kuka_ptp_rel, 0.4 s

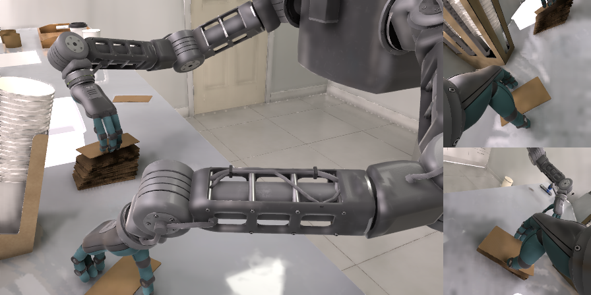R joints 57 25 -45 67 89 -96 -77, 581 -142 78, -1 2 -100, -32 95 2, 52, tips 15 12 124, 21 77 126, 4 81 125, -12 74 122. L joints 52 46 -56 80 82 -54 -29, 627 237 15, 2 -2 -100, -64 76 -3, 85, tips 14 4 124, 21 -97 125, 4 -97 125, -12 -97 122. Torso joints 389. Base. Camera 663 710 472, -36 -82 -45, -91 40 0

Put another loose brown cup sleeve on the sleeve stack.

R: PTP_REL {A1 -0.77, A2 -0.70, A3 -0.41, A4 -1.58, A5 -0.60, A6 0.83, A7 -1.33}
R: GRIP(37.1)
L: PTP_REL {A1 -0.23, A2 0.00, A3 0.01, A4 -0.19, A5 0.04, A6 0.18, A7 -0.29}
L: GRIP(85.2)
